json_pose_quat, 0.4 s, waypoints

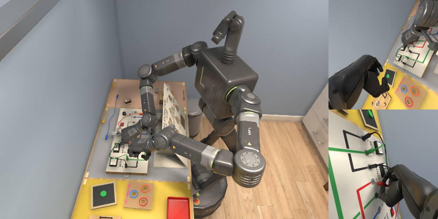R 498 -64 45, 16 -42 -89, 97 25 6, 1, tips 17 34 106, 19 57 108, 7 44 65, -10 42 58, -21 41 53. L 486 196 250, 19 8 -98, -65 76 -7, 9, tips 18 -30 106, 18 -64 108, 6 -44 74, -10 -40 66, -21 -39 59. Base. Camera 599 761 1118, -26 -66 -70, -94 33 4
{"right": {"position": [0.498, -0.064, 0.045], "rotation": [0.198, 0.602, 0.765, -0.117], "gripper": 0.001, "thumb": [0.017, 0.034, 0.106], "index": [0.019, 0.057, 0.108], "middle": [0.007, 0.044, 0.065], "ring": [-0.010, 0.042, 0.058], "little": [-0.021, 0.041, 0.053]}, "left": {"position": [0.486, 0.196, 0.250], "rotation": [0.102, -0.347, 0.932, 0.003], "gripper": 0.009, "thumb": [0.018, -0.030, 0.106], "index": [0.018, -0.064, 0.108], "middle": [0.006, -0.044, 0.074], "ring": [-0.010, -0.040, 0.066], "little": [-0.021, -0.039, 0.059]}, "base": [0.000, 0.000, 0.000]}

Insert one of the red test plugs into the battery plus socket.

{"right": {"position": [0.497, -0.061, 0.044], "rotation": [0.198, 0.602, 0.765, -0.118], "gripper": 0.000, "thumb": [0.018, 0.038, 0.104], "index": [0.019, 0.051, 0.105], "middle": [0.007, 0.045, 0.063], "ring": [-0.010, 0.043, 0.056], "little": [-0.022, 0.042, 0.051]}, "left": {"rotation": [0.102, -0.347, 0.932, 0.004], "thumb": [0.018, -0.029, 0.106], "index": [0.017, -0.064, 0.108], "middle": [0.006, -0.044, 0.075], "little": [-0.021, -0.039, 0.060]}, "base": [0.000, 0.000, 0.001]}
